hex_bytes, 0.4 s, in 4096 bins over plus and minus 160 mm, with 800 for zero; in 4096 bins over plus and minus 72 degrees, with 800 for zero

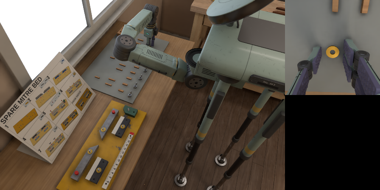R 53 980 1168, 0 100 0, 38 0 92, 36. Base. Camera 1007, 1 79 61, 100 -1 0

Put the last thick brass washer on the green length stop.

8017FF80B800800800FFF800800800
